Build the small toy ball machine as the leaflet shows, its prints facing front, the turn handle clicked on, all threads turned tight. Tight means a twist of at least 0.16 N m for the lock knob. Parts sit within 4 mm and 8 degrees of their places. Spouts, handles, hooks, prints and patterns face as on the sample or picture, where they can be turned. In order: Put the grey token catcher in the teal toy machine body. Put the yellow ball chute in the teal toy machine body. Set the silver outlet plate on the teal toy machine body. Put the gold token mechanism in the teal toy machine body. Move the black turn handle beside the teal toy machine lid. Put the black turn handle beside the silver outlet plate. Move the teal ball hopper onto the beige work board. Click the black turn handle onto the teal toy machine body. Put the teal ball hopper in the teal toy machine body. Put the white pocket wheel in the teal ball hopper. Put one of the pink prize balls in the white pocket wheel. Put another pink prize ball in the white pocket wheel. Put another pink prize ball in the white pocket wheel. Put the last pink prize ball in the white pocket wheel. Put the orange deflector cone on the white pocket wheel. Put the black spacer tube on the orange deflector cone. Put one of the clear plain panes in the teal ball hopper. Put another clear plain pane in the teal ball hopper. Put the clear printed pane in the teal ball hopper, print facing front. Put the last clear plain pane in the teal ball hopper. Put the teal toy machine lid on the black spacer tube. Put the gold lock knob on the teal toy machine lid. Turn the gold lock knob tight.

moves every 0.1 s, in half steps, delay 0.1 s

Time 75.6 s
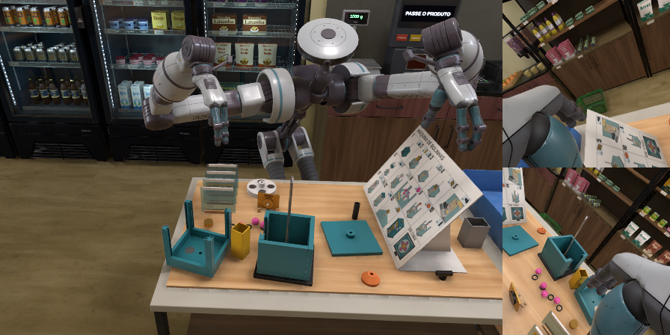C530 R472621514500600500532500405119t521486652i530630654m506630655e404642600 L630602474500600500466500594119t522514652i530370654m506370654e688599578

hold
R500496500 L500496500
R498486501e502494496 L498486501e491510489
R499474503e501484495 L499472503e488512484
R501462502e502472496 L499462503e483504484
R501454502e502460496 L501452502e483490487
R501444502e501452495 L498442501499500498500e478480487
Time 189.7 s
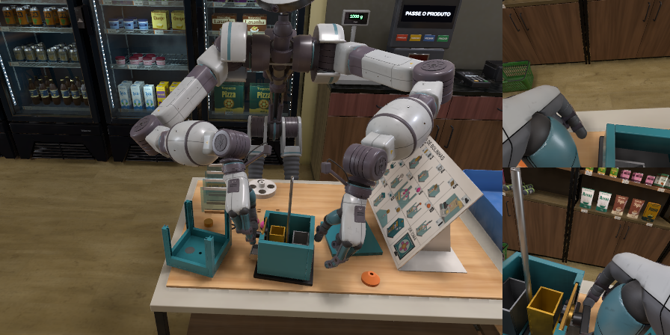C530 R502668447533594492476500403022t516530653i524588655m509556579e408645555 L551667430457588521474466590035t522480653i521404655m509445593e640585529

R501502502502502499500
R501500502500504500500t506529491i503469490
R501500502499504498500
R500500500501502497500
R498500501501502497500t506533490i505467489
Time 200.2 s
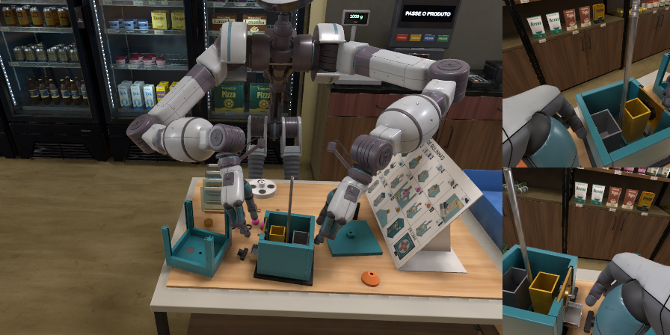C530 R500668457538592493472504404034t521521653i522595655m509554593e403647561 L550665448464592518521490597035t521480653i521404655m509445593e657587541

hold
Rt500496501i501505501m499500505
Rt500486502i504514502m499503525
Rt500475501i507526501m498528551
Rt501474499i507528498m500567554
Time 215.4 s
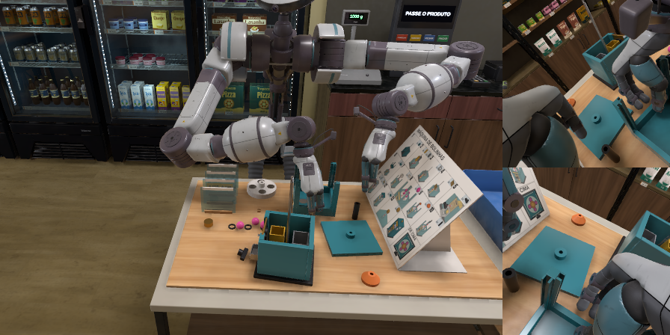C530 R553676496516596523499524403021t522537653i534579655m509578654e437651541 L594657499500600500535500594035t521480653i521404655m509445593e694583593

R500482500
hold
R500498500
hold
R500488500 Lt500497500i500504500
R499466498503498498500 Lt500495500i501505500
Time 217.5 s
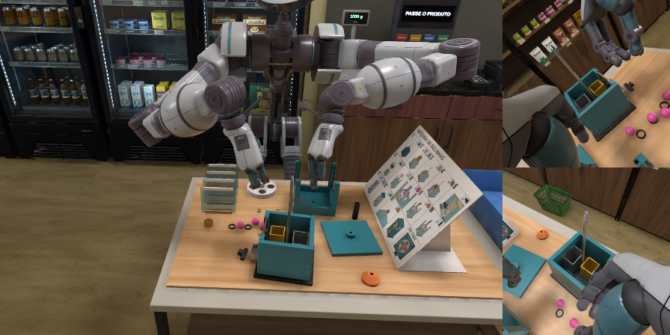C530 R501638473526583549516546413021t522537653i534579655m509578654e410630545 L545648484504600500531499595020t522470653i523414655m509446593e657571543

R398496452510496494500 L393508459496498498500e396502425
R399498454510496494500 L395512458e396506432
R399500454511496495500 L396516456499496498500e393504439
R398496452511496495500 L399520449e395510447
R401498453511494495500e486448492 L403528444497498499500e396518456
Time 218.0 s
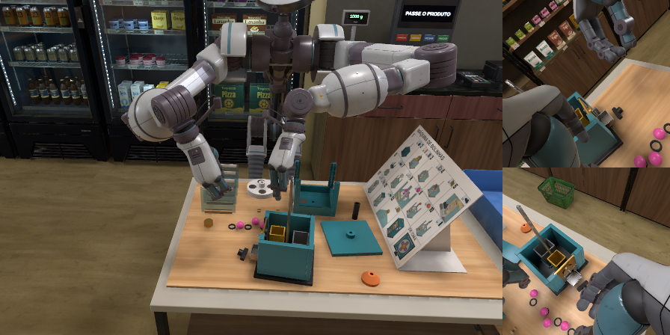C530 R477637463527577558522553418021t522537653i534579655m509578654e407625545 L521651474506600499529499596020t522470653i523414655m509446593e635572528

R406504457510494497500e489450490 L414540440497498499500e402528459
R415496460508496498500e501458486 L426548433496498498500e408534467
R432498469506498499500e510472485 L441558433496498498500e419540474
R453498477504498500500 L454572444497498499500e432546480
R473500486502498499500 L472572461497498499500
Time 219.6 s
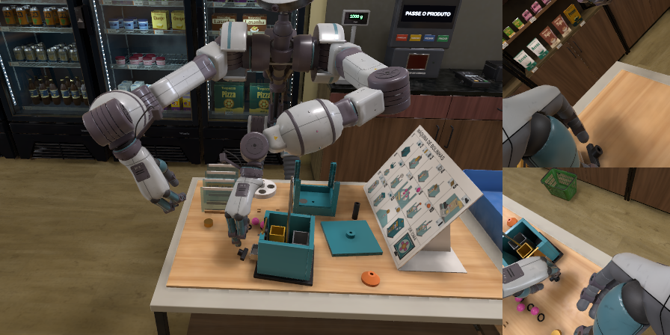C530 R450636451528570566528560425021t522537653i534579655m509578654e407613541 L495675453509600498526500596020t522470653i523414655m509446593e602588516

L496512486
L493524474
L494540475e479520496
L496546486
L500542496
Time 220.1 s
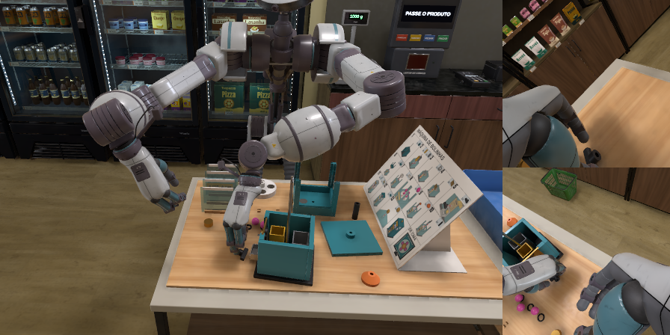C530 R450637451528570566528560425021t522537653i534579655m509578654e407613541 L494681449509600498526500596020t522470653i523414655m509446593e600590516

L500528500
L500512500
hold
hold
hold
Lt500499500i500501500
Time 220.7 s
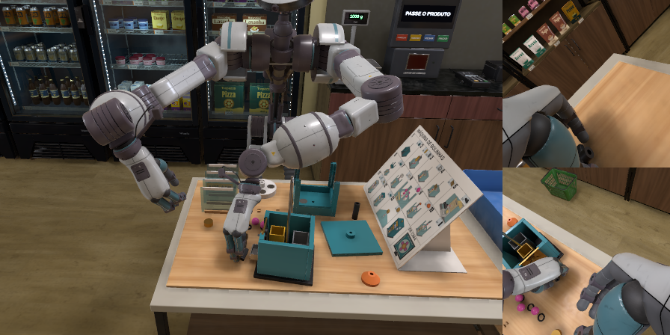C530 R450636451528570566528560425021t522537653i534579655m509578654e407613541 L494686448508600497526500596020t522470653i522414655m509446593e598594516

Lt500495500i500504500
hold
Lt500495500i501505500
Lt500496500i501506500
Lt500496500
Lt500496500i501507500
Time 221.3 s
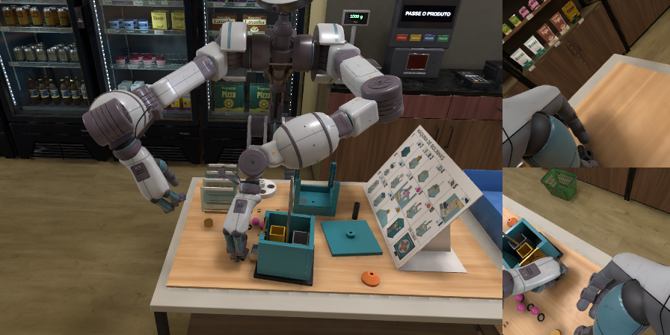C530 R450636451528570566528560425021t522537653i534579655m509578654e407613541 L494685448508600497526501596013t522464653i523416655m509446593e598594516

Lt500496500i501508499
Lt500496500i501509499
Lt499496500i501509499
Lt499496500
Lt500496500i501508499
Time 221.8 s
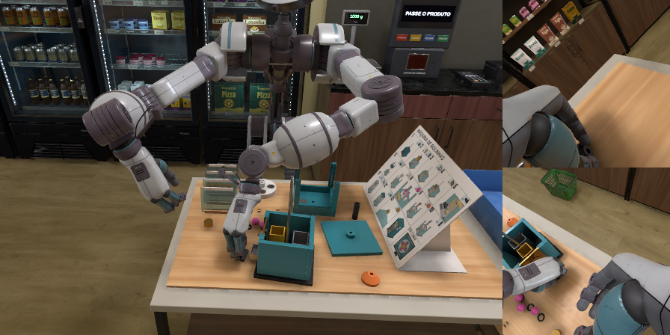C530 R450636451528570566528560425021t522537653i534579655m509578654e407613541 L494685448508600497526501596005t522459653i523421656m509446593e599594516

Lt501497499i501507498m500500499
Lt501493498i502511497m500500496
Lt501489496i502514495
Li502513496m500500496
Lt501488496i502514496m500500496
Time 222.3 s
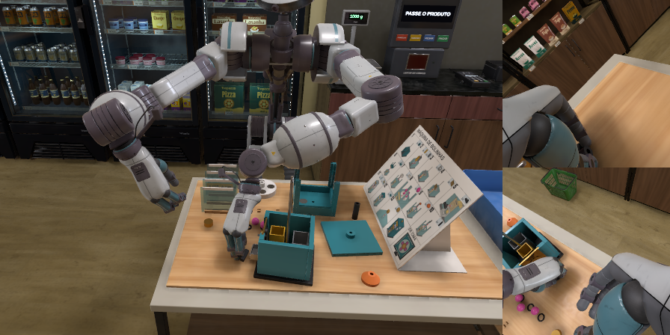C530 R450636451528570566528560425021t522537653i534579655m509578654e407613541 L494685448508600497526501596002t522458653i524424655m509445590e599594516

Lm500500496
Lm500500496
Lm500500496
hold
L499502503m500500496
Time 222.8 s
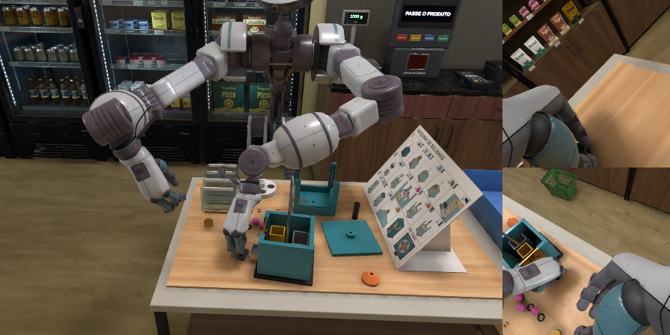C530 R450636451528570566528560425021t522537653i534579655m509578654e407613541 L494685448508600497526501596002t522457653i524424655m509445584e599594516

L499494503
L501484502m500500497
L500474500m500499497
L500474500e502478499
L500482500
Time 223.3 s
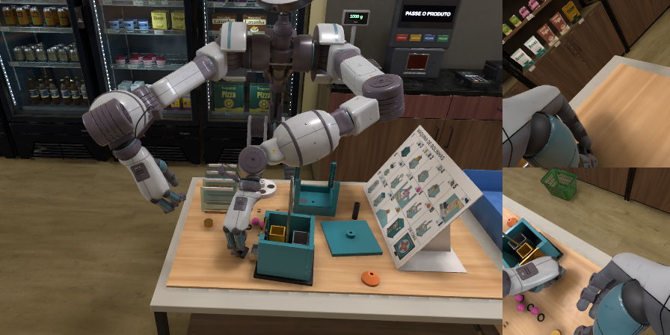C530 R450636451528570566529560425021t522537653i534579655m509578654e407613541 L494683448508600498526500596002t521458653i524425655m509445579e599593516

hold
hold
hold
Rt500498501i500502500m500503501 L500496500502504496500
L498490501502510492500
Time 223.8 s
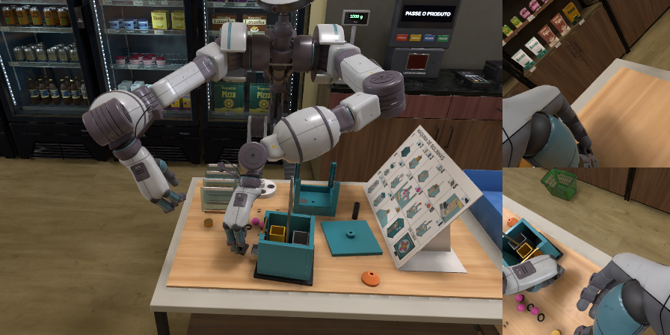C530 R450636451528570566528560425021t522537653i534579655m509578654e407613541 L494680448509600498526500596003t521458653i524425655m509444578e599591516

L495484503502518487500
Rt500499500 L491482505502524485500
R500500500 L490478506500528481500
L490476511499530479500
L489476513499530479500e476464498
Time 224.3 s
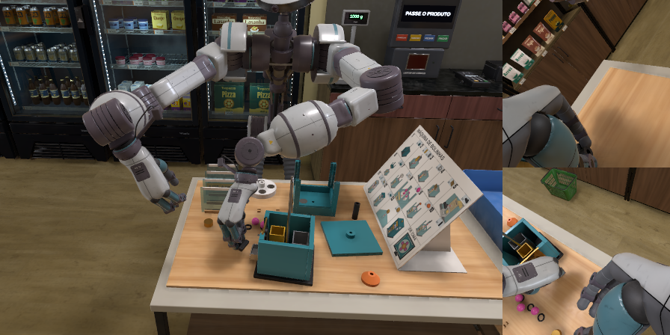C530 R450636451528570566529560425026t521535653i534581655m509581655e407613541 L493676449520598497542495591003t521458653i524425655m509444578e596586515

L487476513499530479500
L485478514498532478500
L488478514496532479500
L489478516495530480500
L489478516493530481500t503488497i502512497
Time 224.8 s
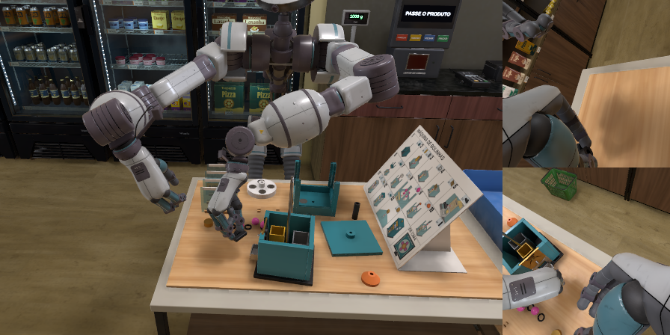C530 R450636451528570566529560425026t521535653i534581655m509581655e407613541 L490670452536592487563486576003t521458653i524425655m509444578e590578515

L489478516493530481500e480466503
L489480516492532479500e479464504
L487478517490532480500
L487480517489530481500t501487496
L490480518488530484500
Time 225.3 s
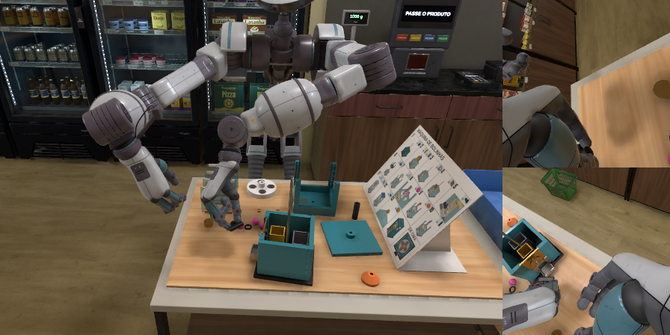C530 R450636451528570566529560425026t521535653i534581655m509581655e407613541 L488664456546583469579478557003t523458653i524425655m509444578e586570516

L492480517488530484500
L492478517488530484500e494468506
L490480518486530485500e492466507
L491482520484532486500e497470507
R503500501 L491480520483532487500e511490503
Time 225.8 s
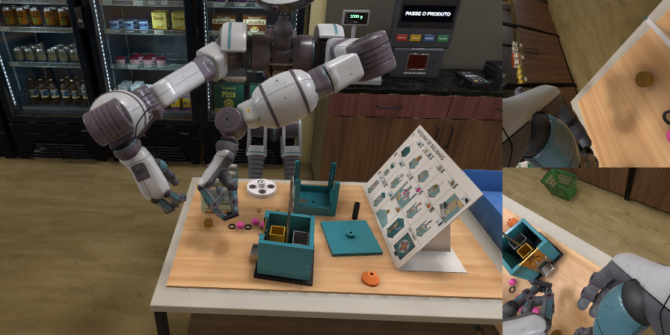C530 R450636451528570566529560425026t521535653i534581655m509581655e407613541 L485658459545570444589471535003t523458653i524425655m509444578e584560518

R519502500503500501500 L493482519483532487500e522512498
R538504498505498501500 L493480516482530490500
R558504495508498502500e524484481 L495478515480530491500
R566508497510498501500e526482477 L494484518482530490500
R569504498510498501500 L493484516483528492500
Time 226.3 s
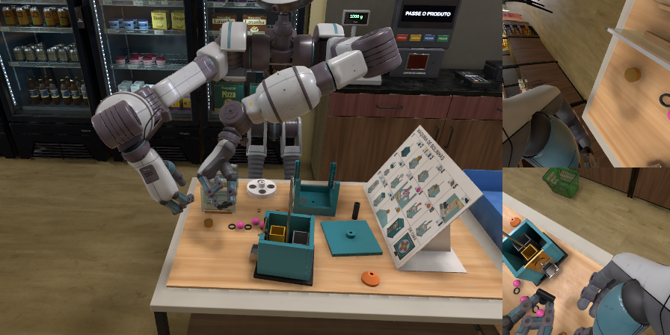C530 R459637451527567570529563428026t521535653i534581655m509581655e412611537 L482652463533555423593465514003t523458653i524425655m509444578e589559518

R571504497508498502500 L494484513484524493500e526506501
R568506496508498502500 L497490511488520496500e533526496
R562506495508498502500e532490480 L499494505492514498500e526526496
R549504496507500500500e521480485 L500494500
R534500498504500500500e515482491 L498496501497502499500
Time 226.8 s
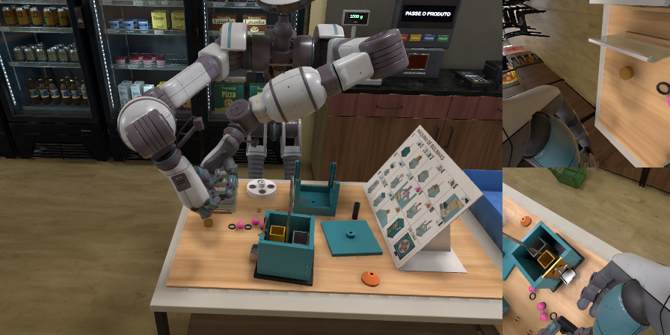C530 R475639450525562575529569433026t521535653i534581655m509581655e420611532 L481649465521545413592462502003t523458653i524425655m509444578e594562518

R515502502
hold
L500502500
hold
R502500499
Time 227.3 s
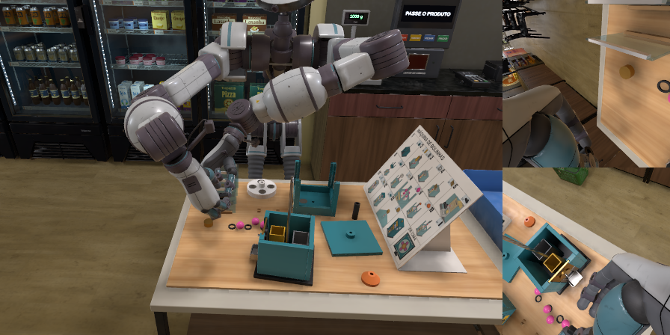C530 R479638450525560576529570435026t521535653i534581655m509581655e422609531 L480648466520544412592461502003t523458653i524425655m509444578e594562518

hold
hold
L500498500
hold
hold
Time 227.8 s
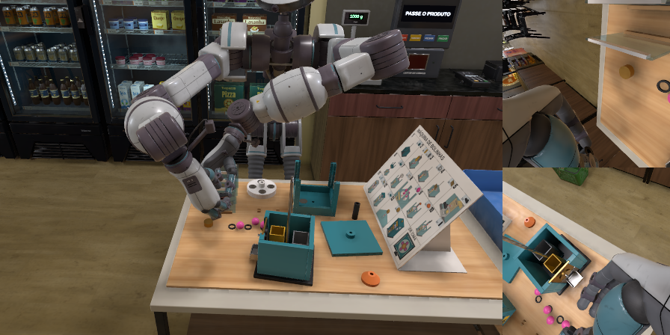C530 R479638450525560576529570435026t521535653i534581655m509581655e422609531 L481648465520544412592462502003t523458653i524425655m509444578e594562518

Lt500487496
hold
R496504505501502502500
R491512512502504503500
R489520521502506503500
R491526527501508506500
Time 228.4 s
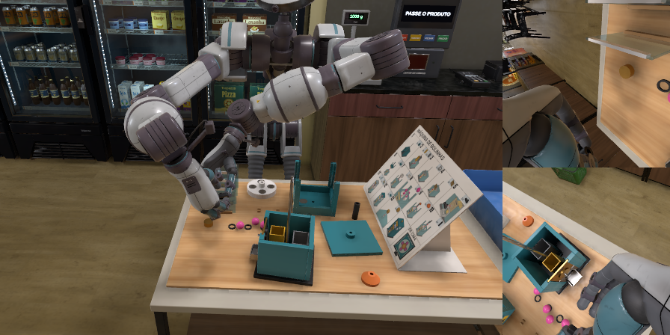C530 R478640452525560576527571435026t521535653i534581655m509581655e419610533 L481648465520544412592462502003t522458653i524425655m509444578e595562518

R494528529501508506500
R500526531
R507520526
R507516519
R506508510
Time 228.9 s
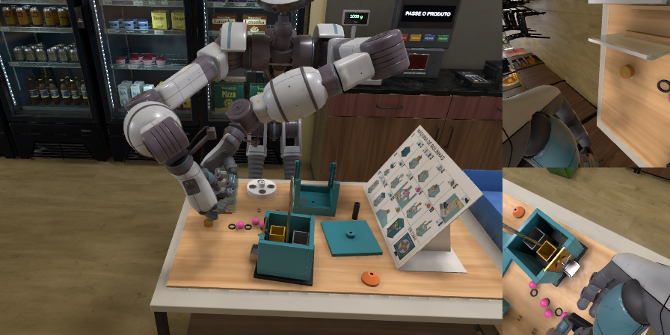C530 R478646459527561575522572434026t521535653i534581655m509581655e413616538 L481648465520544412592462502003t522458653i524425655m509444578e595562518

hold
hold
hold
R498502501504502500500t500504500i500496500m500496500
R497502499508504498500t500506500i500495500m500494500
R497502499i500495500
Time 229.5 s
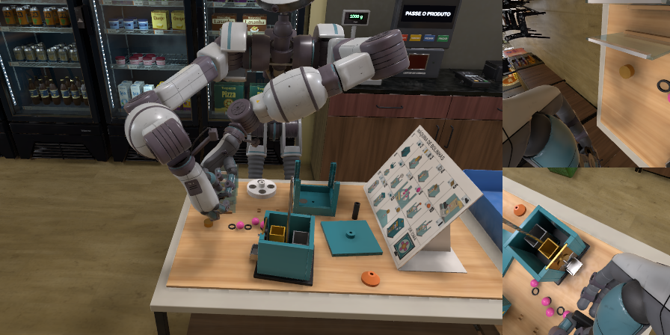C530 R478647460527560576522573435025t521535653i534580655m509581655e413616538 L481648465520544412592462502003t522458653i524425655m509444578e595562518

Rt500505500i500494500m500494500
Rt500505500i500495500m500494500
Rt500505500i500494500m500494500
Rt500500499i500494500m500494499
Ri500499500m500493499
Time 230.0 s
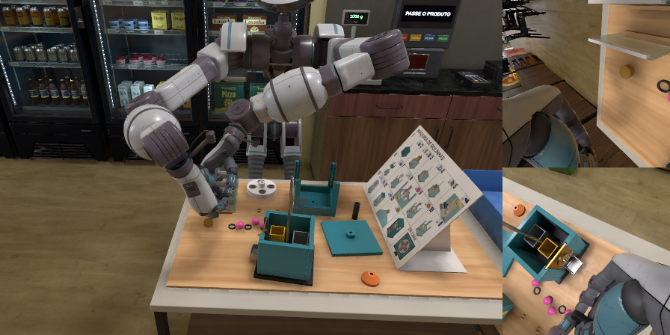C530 R478647459529557577522574436010t521542654i534571655m509572656e413616538 L481648466520544412592462502003t522458653i524425655m509444578e595562518

Rt501510497i499496498m500495497
Rt502525492i498491496m499490494
R501500502t504537486i497484493m499484491 Lt501491497i501509497
Rt505537484i496482492m498481490 Lt500497499i500503499
Lt500501500i500499500
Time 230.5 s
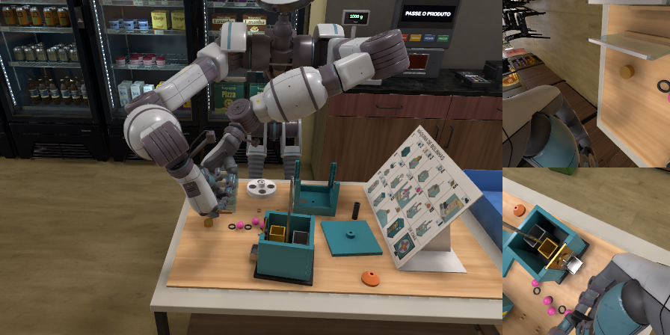C530 R478647459529558577522574436006t521545653i534570655m509572655e413616538 L481648466520544412592462502003t522458653i524425655m509444578e595562518

hold
Li500499500
Ri497481492 Lt500501500i500499500
Lt500503500i500497500
Lt500507500i499493500m500502503
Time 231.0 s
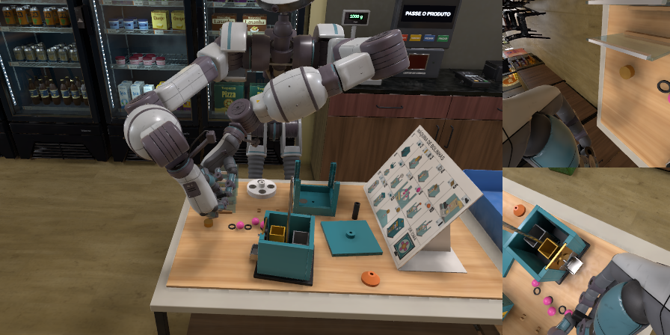C530 R478647459529558577522574436005t521546653i533570655m507572655e413616538 L481648466520544412592462502006t522460653i524423655m509444578e595562518

Lt500510500i499489499m500501505
Lt500510500i498485499m500500507
Li498490499m500500508
Li499498500m500500508
Lm500500507
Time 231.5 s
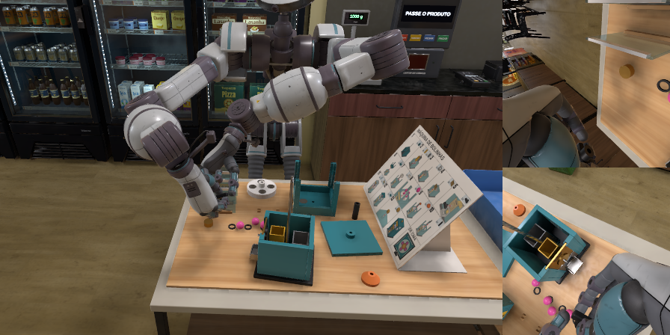C530 R478647460529557577522574436005t521545653i534570655m507571655e413616538 L481648465520544412592462502024t522471653i522409654m509445585e595562518

Li501503501
Li500502500
hold
L501500502
L500498512
L498496524
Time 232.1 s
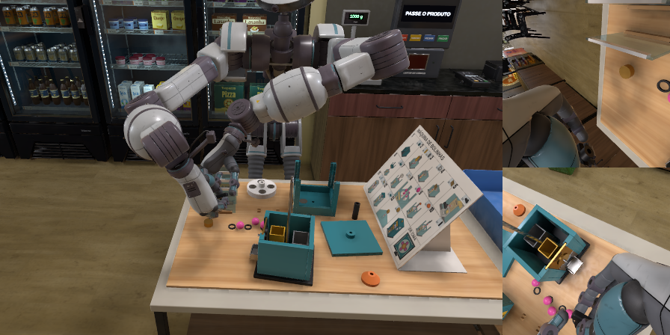C530 R478647460529557577522574436005t521545653i534570655m507571655e413616538 L481648466520544412592462502023t522472653i522412654m509445592e595562518

L496492540
L501492548501498502500
L517492539508490502500
L533494520517480501500e510482505
L546494502523474503500e523480507
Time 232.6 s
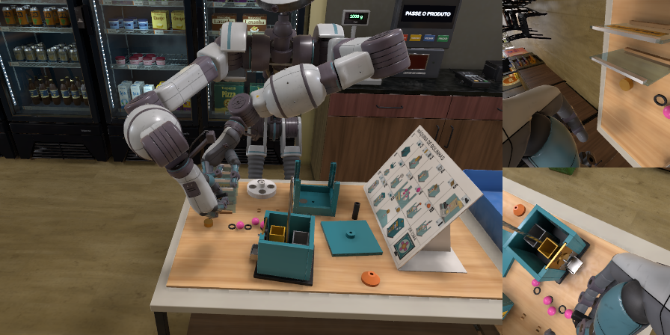C530 R478647460529557577522574436005t521545653i534570655m507571655e413616538 L482647475522546414593462503023t522472653i522412654m509445592e596561518

L553496496524472504500e530486507
L557496494525470506500
L555494495526470508500
R502502499504506502500 L556496492526470508500
R504506495507512503500 L556498492526470508500
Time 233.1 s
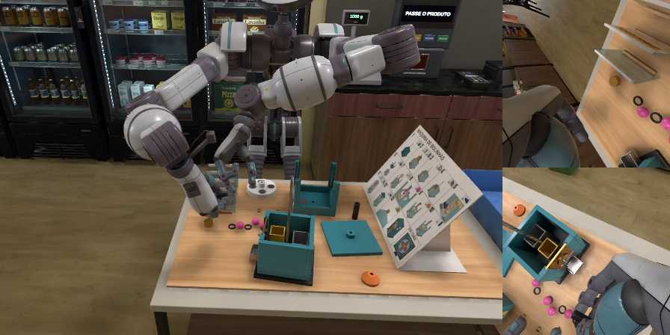C530 R478647460529557577522574436005t521545653i534570655m507571655e413616538 L496646476538564433592465518023t522472653i522412654m509445592e604559520

R508510493508520505500 L555496490524468509500e543500509
R509512492510524505500 L557496489523468512500e546502510
R511512491515530505500 L557496489522470513500e552506513
R514514492516534504500 L558498488523470514500e555512513
R514516489516536504500t506534485i495480492m500480490 L560498487521470515500e553510514
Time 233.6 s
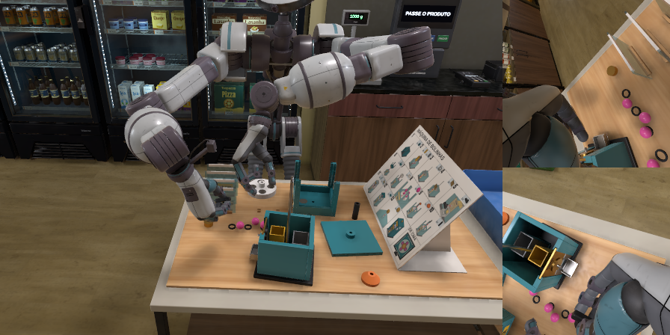C530 R481649458540552575507580441005t521545653i534570655m507571655e414618537 L510646474546579460588467535023t522472653i522412654m509445592e616560523

R513518490516536504500 L559498485521470515500e554516516
R511516491517536501500 L558496484519470516500e555518518
R512516493518536499500i497480491m497482491 L560496483519470516500e554518519
R513522494518534499500 L560502483518470517500e557522521
R512518493517534497500 L559500478516470518500e556524522
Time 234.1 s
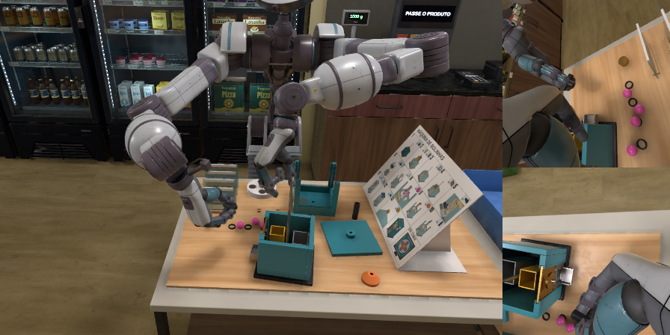C530 R485653455563542566489588455005t522545653i533570655m512570655e414621539 L526646472540591487580472553023t522472653i522412654m509445592e630564527

R512516493517536497500 L558498476515470521500e555520525
R513518494517536494500 L558498472515472521500
R513520494516536492500 L556500468515472521500
R510520494515536491500 L551500464514470522500
R511518495514536489500e479526527 L544500457511470522500
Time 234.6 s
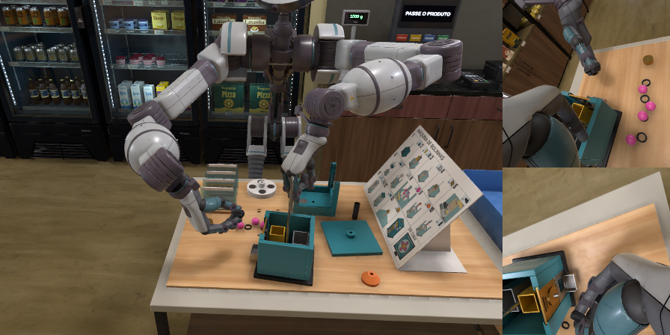C530 R489658453582530548481595474005t522545653i534569655m512570655e412627542 L540646467523597509569477569023t522472653i522412654m509445592e644570534

R512520497514536489500 L539502453511470522500
R512520497512536488500 L533504447509470523500
R510522497511536487500 L531508446508470525500
R511522498511536487500 L527516448506470525500e517528508
R511522498510534485500 L526524454506470525500e518528510
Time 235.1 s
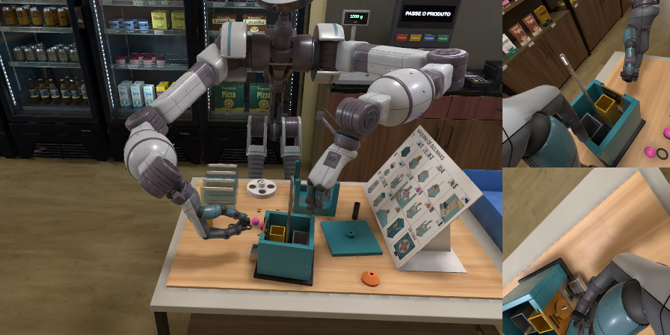C530 R493663450597515519486599492005t522545653i534569655m512570655e406637552 L549647453495597523551483584023t522472653i522412654m509445592e652579538

R510524501508534483500 L521536461504470526500e519534512
R507524500508534483500i496481492m495482490 L517546471504470526500
R507522503505532485500 L513552483502474522500
R505522504504526488500 L510556494501476521500
R499520503502516492500 L500556500498484513500
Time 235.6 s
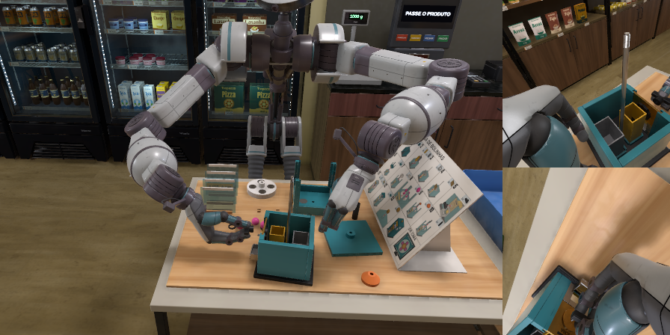C530 R496667449600503493497600501005t521545653i534570655m506570655e402645561 L553656445472593522533487594023t522472653i522412654m509445592e656587540

R501522502 L492550502499494505500
R499516498 L485532502e490508492
L482514501
R500500500 L487498501
hold
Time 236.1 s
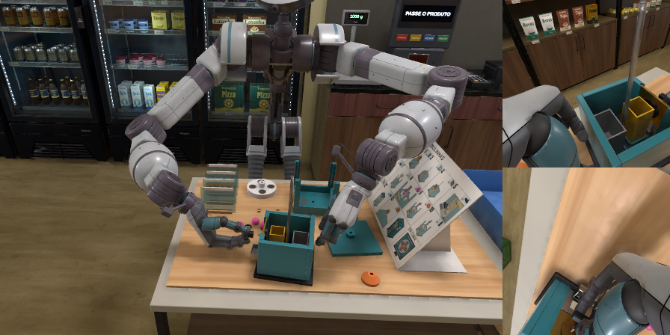C530 R496671449599499486501600502005t521545653i534570655m505570655e401648564 L551666445465591520527490596023t522472653i522412654m509445592e656592540

hold
hold
R503500501499502503500
R504498500499506503500
R507496500498508504500
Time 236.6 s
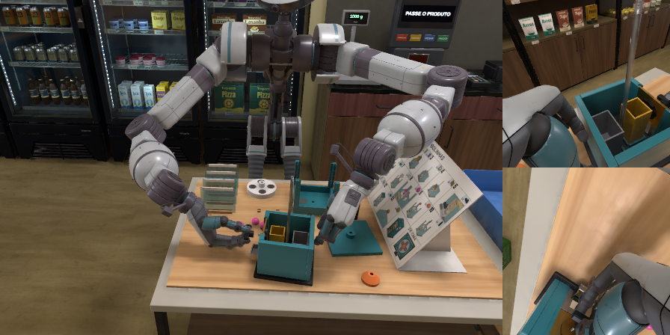C530 R496671449599500485500600502005t521545653i534570655m505570655e401648564 L550666446465591520527490596023t522472653i522412654m509445592e656592540

R507498500497506502500
R505498501497506502500i496480491
R502500499
R502500499
R502500499501502502500
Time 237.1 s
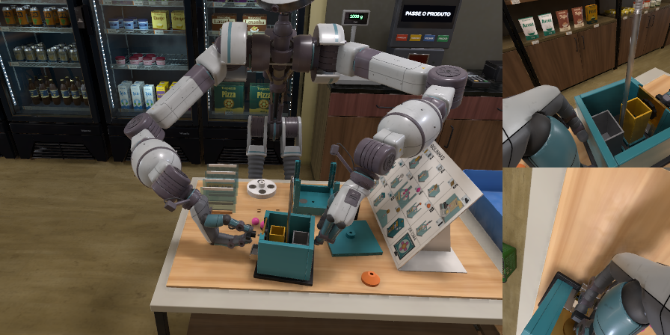C530 R497671449598502480498600499005t521545653i534570655m505570655e399648566 L550666446465591520527490596023t522472653i522412654m509445592e656592540

hold
hold
hold
R502500499501498497500
R504502500
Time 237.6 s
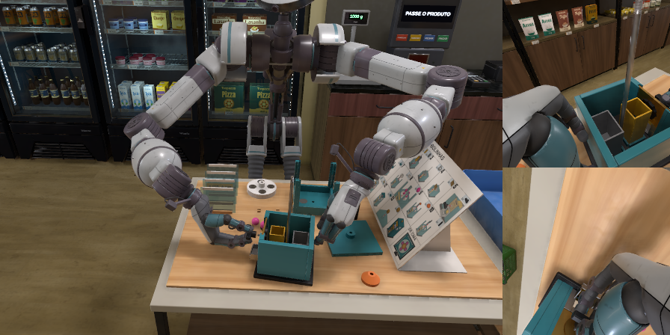C530 R498671448598502480498600500005t521545653i534569655m505570655e399648566 L550666446465591520527490596023t522472653i522412654m509445592e656592540

R504502500501498497500
R506500499t504535485i495479491
R508498498
R509500499e500494496
R509500499
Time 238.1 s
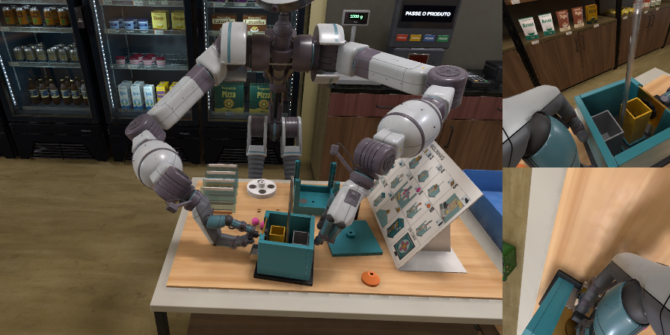C530 R499671448598501480499600500005t520544653i534569655m505570655e400648565 L550666446465591520527490596023t522472653i522412654m509445592e656592540

hold
hold
hold
R503500501502500499500
R504500500
R507500500502498499500
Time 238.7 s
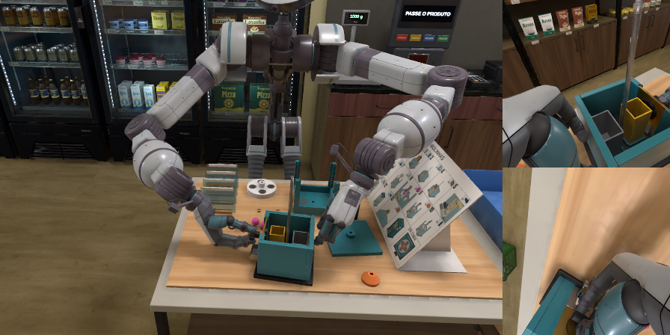C530 R500671448598501480500600501005t520544653i534569655m505570655e400648564 L550666446465591520527490596023t522472653i522412654m509445592e656592540

R509500499
R509500499
R506500499499498498500
hold
Ri496479490
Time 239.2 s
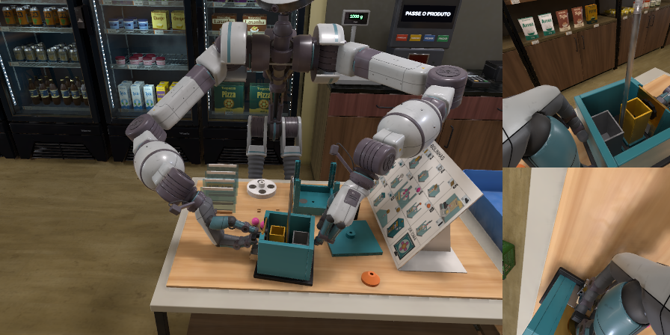C530 R501671448598500481500600501005t520544653i534569655m505570655e402648563 L550666446465591520527490596023t522472653i522412654m509445592e656592540

hold
hold
R509500499
R512500500
R515500498i492480490
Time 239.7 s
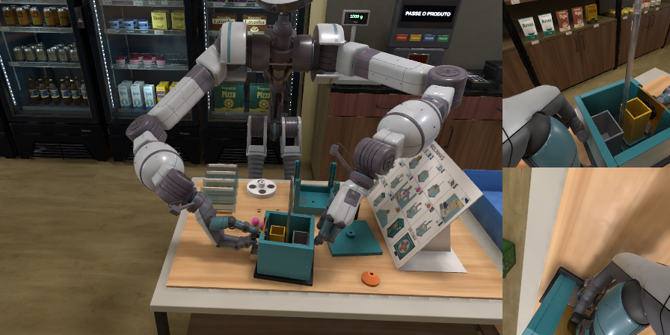C530 R501671448598499482501600501005t520544653i537567654m505570655e402648563 L550666446465591520527490596023t522472653i522412654m509445592e656592540

R518500499
R521500499
R524500502i503482493
R527500502t508537483i505483493
R529500501
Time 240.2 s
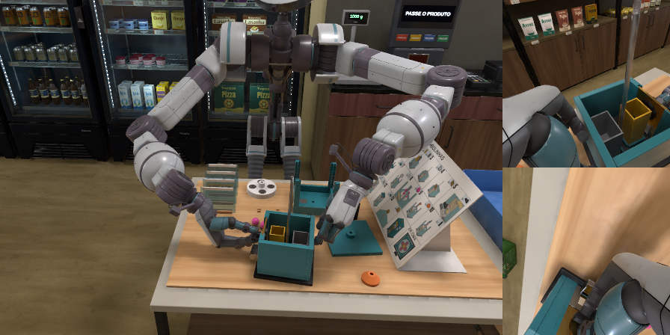C530 R501671447598499481501600501005t518544653i526569654m504569654e402648563 L549666446465592520527490596023t522472653i522412654m509445592e656592540

R528500499 Li500500501
hold
hold
hold
R521500499
R514500501
